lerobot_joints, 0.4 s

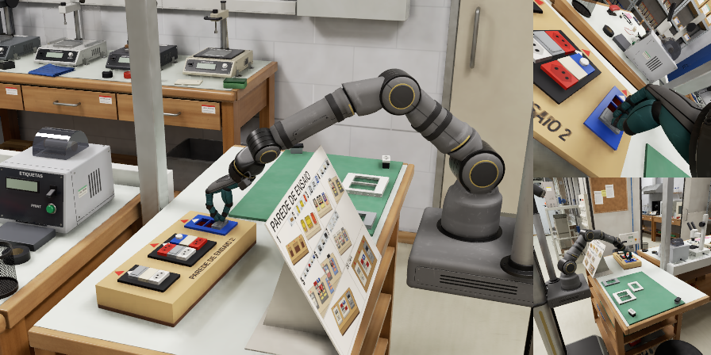R joints -21 40 3 77 -35 33 53, 612 195 84, 1 1 -100, 100 -9 1, 0, tips 13 33 103, 18 45 105, 3 46 104. Torso joints 586. Base. Camera 19 1576 793, 30 -88 -38, -95 -32 0
{"j1.pos": -21.2, "j2.pos": 40.4, "j3.pos": 2.9, "j4.pos": 77.4, "j5.pos": -34.9, "j6.pos": 33.0, "j7.pos": 52.9, "grip.pos": 0, "thumb_x.pos": 13.1, "thumb_y.pos": 33.2, "thumb_z.pos": 103.4, "index_x.pos": 17.6, "index_y.pos": 45.4, "index_z.pos": 104.6, "middle_x.pos": 3.3, "middle_y.pos": 46.5, "middle_z.pos": 104.5, "t1.pos": 586.2, "forward.pos": 0.0, "left.pos": 0.0, "turn_left.pos": 0.0}

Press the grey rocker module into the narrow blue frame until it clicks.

{"j1.pos": -21.7, "j2.pos": 41.5, "j3.pos": 2.3, "j4.pos": 77.4, "j5.pos": -35.3, "j6.pos": 32.6, "j7.pos": 53.7, "grip.pos": 0, "thumb_x.pos": 13.0, "thumb_y.pos": 35.4, "thumb_z.pos": 103.9, "index_x.pos": 17.9, "index_y.pos": 44.7, "index_z.pos": 104.0, "middle_x.pos": 3.3, "middle_y.pos": 45.9, "middle_z.pos": 104.9, "t1.pos": 585.1, "forward.pos": 0.0, "left.pos": 0.1, "turn_left.pos": 0.0}
